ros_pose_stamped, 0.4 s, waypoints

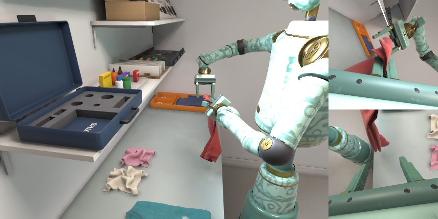R 386 -194 1196, -12 54 -84, 97 23 1, 70. L 356 -70 1216, 38 -93 0, -58 -24 78, 4. Base. Camera 348 1017 1606, 20 -90 -38, -98 -22 0
right_pose: {position: {x: 0.3855, y: -0.1942, z: 1.1955}, orientation: {x: -0.594, y: -0.752, z: -0.182, w: 0.221}}
right_gripper: {position: 0.0702}
left_pose: {position: {x: 0.3559, y: -0.0695, z: 1.2159}, orientation: {x: 0.701, y: -0.104, z: 0.359, w: 0.608}}
left_gripper: {position: 0.0044}
base: {forward: 0.0000, left: 0.0000, turn_left: 0.000}

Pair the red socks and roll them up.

right_pose: {position: {x: 0.3804, y: -0.2117, z: 1.1513}, orientation: {x: -0.611, y: -0.698, z: -0.245, w: 0.282}}
left_pose: {position: {x: 0.3563, y: -0.0694, z: 1.2161}, orientation: {x: 0.704, y: 0.083, z: 0.186, w: 0.681}}
left_gripper: {position: 0.0002}
base: {forward: -0.0001, left: 0.0003, turn_left: 0.000}
